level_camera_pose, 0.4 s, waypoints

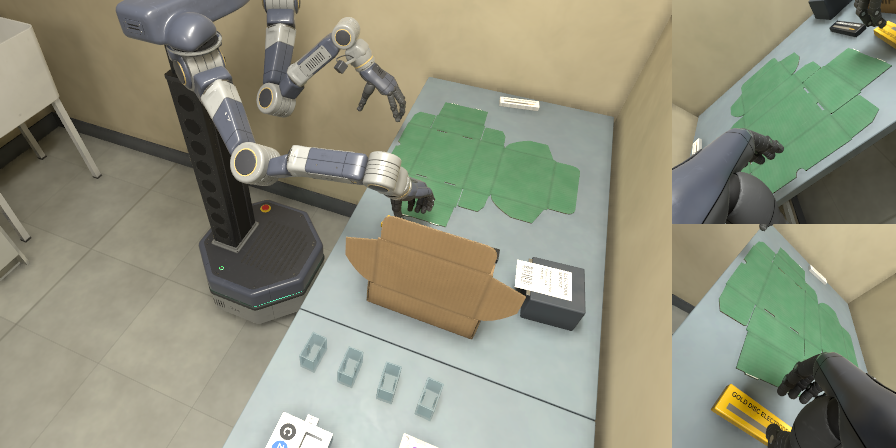R 170 834 778, 9 99 -9, 62 1 78, 36, tips 16 27 123, 21 75 125, 4 81 125, -12 82 122, -27 84 109. L 124 795 1146, 0 100 0, -92 0 40, 96, tips 15 12 123, 21 -106 124, 4 -106 125, -13 -107 122, -28 -104 102. Base. Camera 1783, 0 74 67, 100 0 0
R542708445509599491562501578036t500500500i500500500m500500500r500500500l500500500 L531699536500600500408500540096t500500500i500500500m500500500r500500500l500500500 B500500500

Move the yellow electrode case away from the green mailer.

R544709444510599491561501579054t499486502i500506500m500500501r500499500l499500499
